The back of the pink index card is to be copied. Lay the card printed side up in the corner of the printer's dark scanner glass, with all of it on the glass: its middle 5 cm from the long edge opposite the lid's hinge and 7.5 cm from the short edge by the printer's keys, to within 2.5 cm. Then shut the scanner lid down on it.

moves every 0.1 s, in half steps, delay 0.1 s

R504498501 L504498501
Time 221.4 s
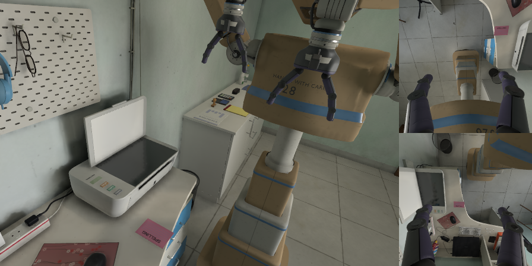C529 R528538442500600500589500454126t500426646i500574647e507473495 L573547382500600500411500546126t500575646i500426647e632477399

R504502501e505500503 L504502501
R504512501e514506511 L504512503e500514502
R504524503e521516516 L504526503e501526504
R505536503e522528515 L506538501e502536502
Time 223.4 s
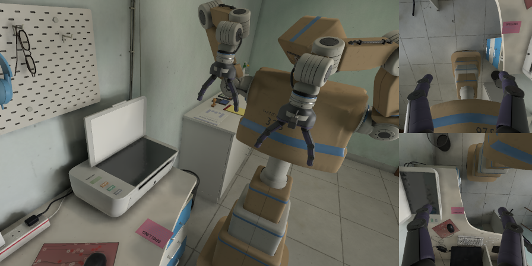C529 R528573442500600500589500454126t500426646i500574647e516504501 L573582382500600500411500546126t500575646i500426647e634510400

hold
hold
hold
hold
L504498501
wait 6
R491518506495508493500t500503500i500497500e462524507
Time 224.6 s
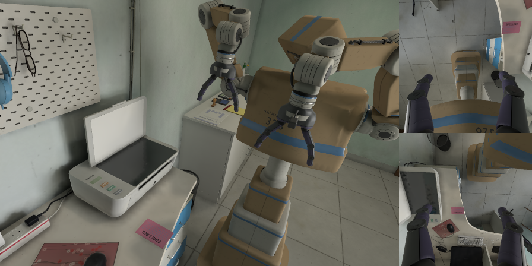C529 R528573442500600500589500454126t500426646i500574647e516504501 L573582382500600500411500546126t500575646i500426647e634509400

R474540509491518486500t500512500i500488500e429550520
R456562514484528476500t500512500
R447578518481534472500t500510499i500490499
R445586520480538469500t500507500i500490500
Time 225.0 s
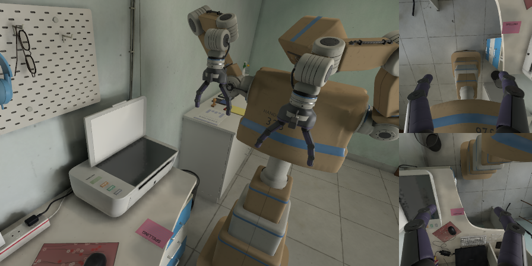C529 R523581443510599493582487444111t500436646i500563647e503514506 L573582382500600500411500546126t500575646i500426647e633510400

R448584516481538472500t500505500i500489500e425648556
R464564509488528479500t500505500i500490500e454616538
R481540504494518489500t500506500i500496500e478572518
R485530501497516495500t500507500i500497500e486554509
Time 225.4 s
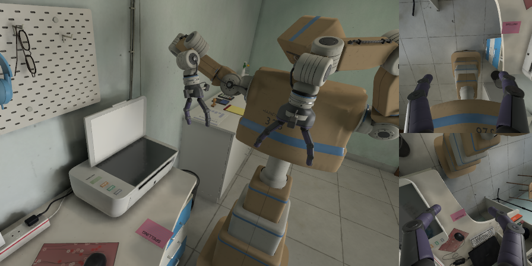C529 R512599446528593475560463429091t500444646i500551647e487542517 L572582382500600500411500546126t500575646i500426647e634509400

R485526501497514495500t500505501i500486500e485560505
R484528501497512493500t500500499i500498500e487558504
R484528501497512493500t500501500i500502500e500532512
R477546493497520493500e515498527
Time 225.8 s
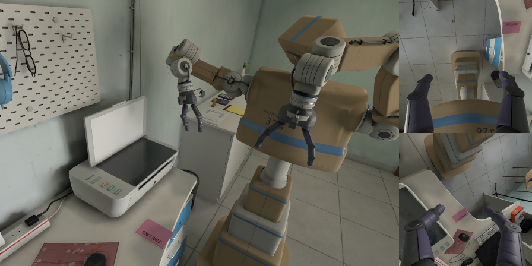C529 R508605445530590470550458425076t500450647i500543647e484556519 L573582382500600500411500546126t500575646i500426647e634509400

R469572482498532489500e514494523
R464588468502540490500t500501500
R462590456509542496500
R469586443514540501500
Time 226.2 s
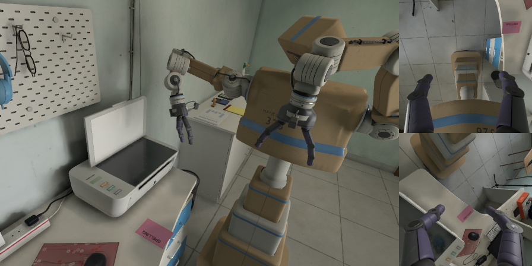C529 R501619441530588463531454417081t500451646i500548647e485557521 L573582382500600500411500546126t500575646i500426647e634509400

R475580432519538506500e459604398
R480576427523536509500e469596380
R480574425525534509500e481564372
R482574427525534509500e492536378
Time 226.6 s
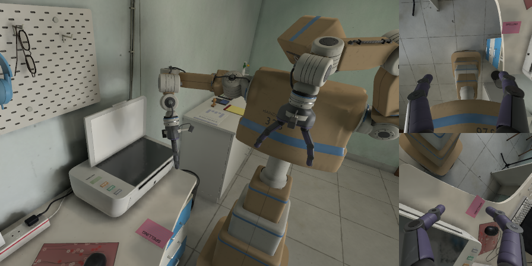C529 R494639425518593469505468405080t500451646i500548647e477578495 L573582382500600500411500546126t500575646i500426647e634509400

R482574425524534511500e501518374
R482574427525532509500e511508374
R480574427523534509500e523506374
R480576427523534509500e538504373
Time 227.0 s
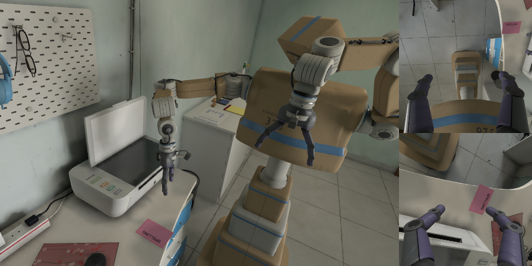C529 R489656410508599485483486402080t500451646i500548647e479581468 L573582382500600500411500546126t500575646i500426647e634509400

R482578427523534509500e556502362
R481576431519530508500e571512367
R483574442511524506500e582528388
R490568457503518505500e579534412
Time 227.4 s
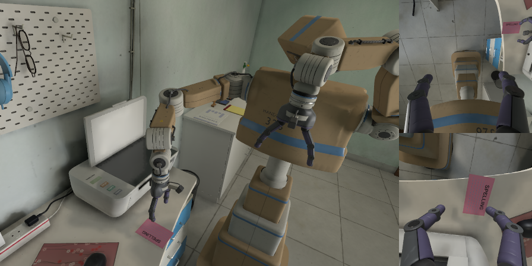C529 R484671396502600498463499407080t500451646i500548647e488582447 L573582382500600500411500546126t500575646i500426647e634509400

R496560471500514502500
R500540482498508502500
R504518491498504502500
hold
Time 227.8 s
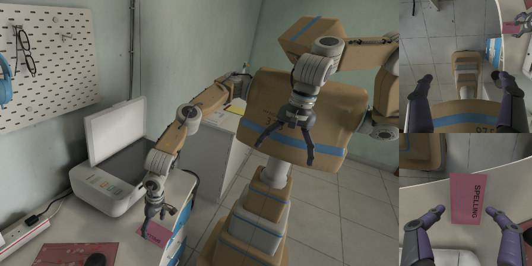C529 R481684389500600500454500411080t500451646i500548647e505589431 L573582382500600500411500546126t500575646i500426647e634509400

hold
hold
hold
R509506506
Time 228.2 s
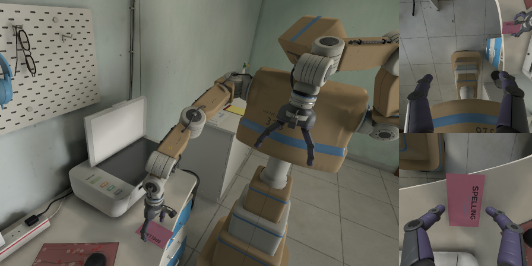C529 R481685388500600500453500411080t500451646i500548647e507590430 L573582382500600500411500546126t500575646i500426647e634509400

R511516506
R511516506
R507510504
hold
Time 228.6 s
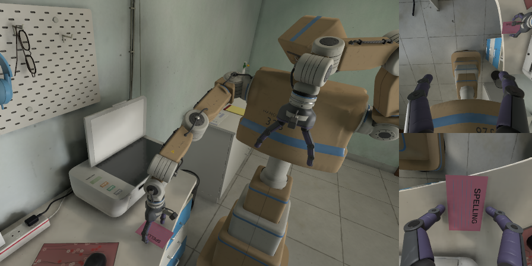C529 R482688388500600500453500411080t500451646i500548647e510592429 L573582382500600500411500546126t500575646i500426647e634509400

hold
hold
R507504507t500508495i500495496
R507506507t500512490
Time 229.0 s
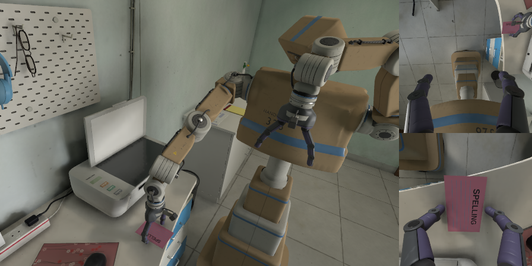C529 R482688388500600499453499412079t500451646i500546646e511593429 L573582382500600500411500546126t500575646i500426647e633509400

R506508509t500510492i500492494
R508504510t500504497i500494499
R508502512t500502502i500490500
Rt500505501i500487500
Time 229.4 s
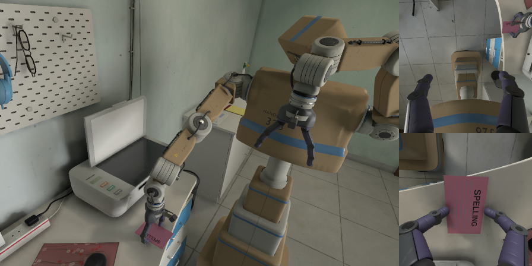C529 R482689388499600499453499411064t500462638i500543640e512594428 L573582382500600500411500546126t500575646i500426647e634509400

R508502512t500505500i500486499
R508502510t500503500i500492500
Ri500493500
Rt500504499i500492499
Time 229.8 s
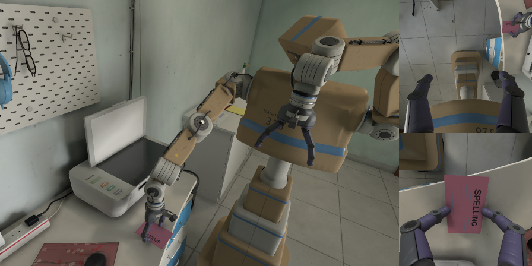C529 R482689388499600499453499412057t500464639i500537640e512594428 L573582382500600500411500546126t500575646i500426647e634509400

hold
hold
R508486512e478486508
R509468516502496498500e446466524
R509448524502486500500e417452549
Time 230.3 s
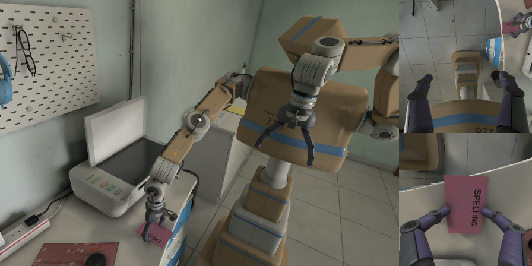C529 R482687389500600500454500411058t500463639i500537641e506591431 L573582382500600500411500546126t500575646i500426647e634509400

R513436539500474500500
R516424552500462500500
R518416563500454498500
R517414567500450498500
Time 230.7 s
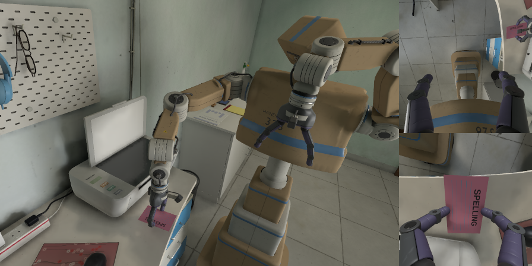C529 R484674397499600499474499404058t500463639i500537641e491582443 L573582382500600500411500546126t500575646i500426647e634509400

R517412569502448498500e458434565
R517416567502450498500e469418551
R517418567504452499500e478418551
R517432556504460499500e487432542
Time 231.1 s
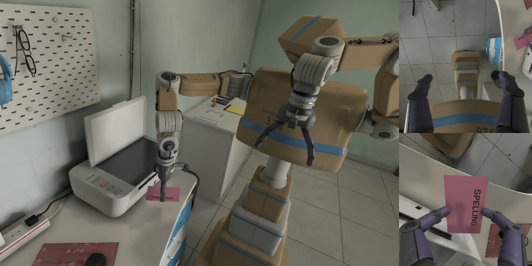C529 R487654412499600498515499401058t500463639i500537641e480564462 L573582382500600500411500546126t500575646i500426647e634509400

R514450544504468499500e494452531
R507468526502480498500
R504484513
R503494505502498498500
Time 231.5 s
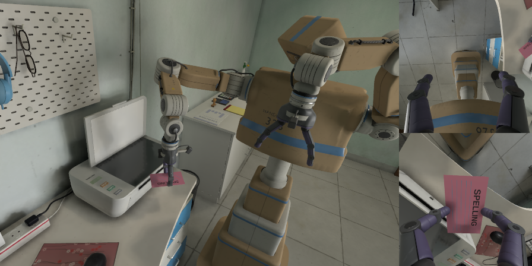C529 R488647419499600499530499405058t500463639i500537641e479557467 L573582382500600500411500546126t500575646i500426647e634509400

hold
hold
hold
hold
hold
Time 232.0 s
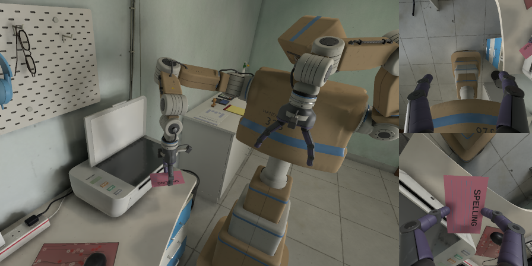C529 R488647419500600500530500405058t500463639i500537641e479557467 L573582382500600500411500546126t500575646i500426647e634509400

R506494501
hold
hold
hold
R485496511500488500500
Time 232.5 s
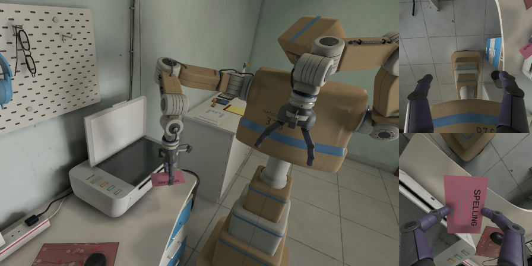C529 R489647419500600500530500405058t500463639i500537641e479557467 L573582382500600500411500546126t500575646i500426647e634509400

R463498521500472500500
R443498531500458500500
R431498537500450500500
R423498540500444502500
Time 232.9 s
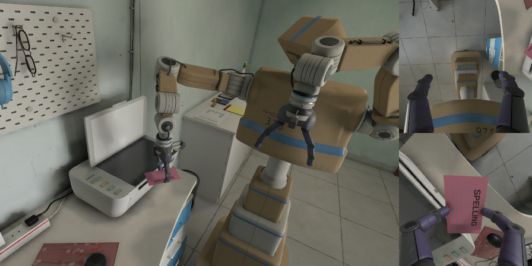C529 R479647424500600500551500414058t500463639i500537641e477558474 L573582382500600500411500546126t500575646i500426647e634509400

R423500540500442502500
R429500537500446502500e498496518
R438504533500454502500
R454516525502466502500
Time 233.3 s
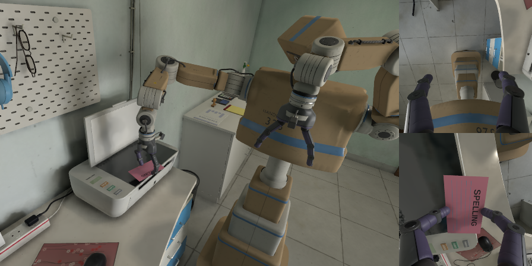C529 R464648431501600500578499438058t500463639i500537641e476557479 L573582382500600500411500546126t500575646i500426647e634509400

R470528518502478502500
R486528509500488502500
R497520504
R504508501
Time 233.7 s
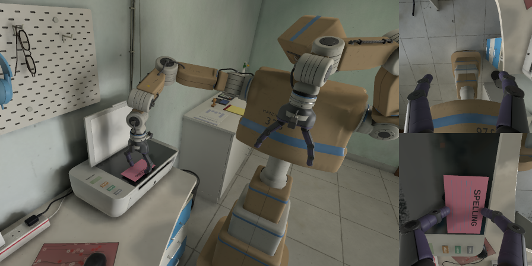C529 R456653435500600500588500453058t500463639i500537641e476560479 L573582382500600500411500546126t500575646i500426647e634509400

hold
R504498501
hold
Rt500504499i500495500
R504496501t500501500i500498500
R504494501t500499502i500501502
R504490501t500498505i500503505
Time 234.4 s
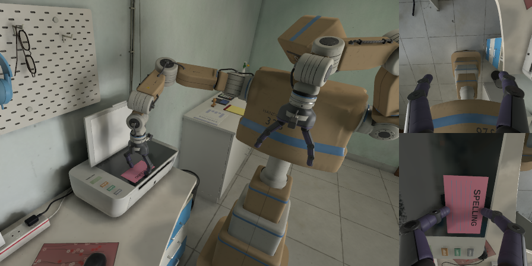C529 R456655435500600500588500453058t500462639i500536641e476560479 L573582382500600500411500546126t500575646i500426647e634509400

R504486501t500496506i500506506
R504484501t500491505i500511505
R504480503t500492502i500509502
R502472502i500505500
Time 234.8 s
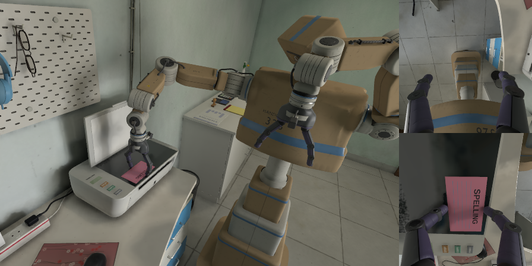C529 R457652435500600500588500453074t500455646i500545647e476559480 L573582382500600500411500546126t500575646i500426647e634509400

R502468500t500498500
R504478501t500499500
R504490501
hold
